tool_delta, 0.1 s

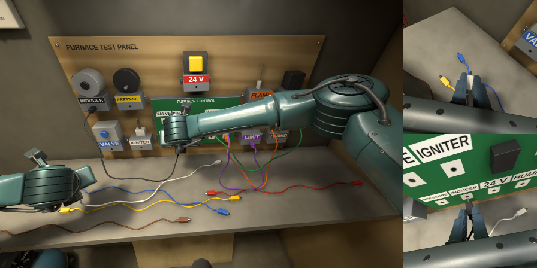R -67 354 446, -7 72 70, 100 2 8, 12. L -359 386 293, -45 71 54, 77 1 63, 12. Base. Head 0 35. Camera 479, 0 58 81, 100 0 0

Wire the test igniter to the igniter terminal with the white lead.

R506500507500500500488 L500500500500500500488 B500500500
